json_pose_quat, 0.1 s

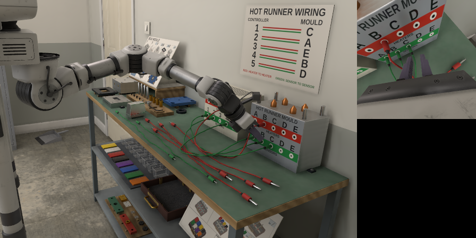R 893 -270 112, 69 -17 -71, -26 -97 -2, 21. Base. Camera 147 -995 505, 48 82 -32, 87 -50 3
{"arm": {"position": [0.893, -0.270, 0.112], "rotation": [0.040, 0.915, -0.123, 0.381], "gripper": 0.021}, "base": [0.000, 0.000, 0.000]}

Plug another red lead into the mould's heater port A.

{"arm": {"position": [0.880, -0.276, 0.115], "rotation": [0.072, 0.904, -0.198, 0.372]}}
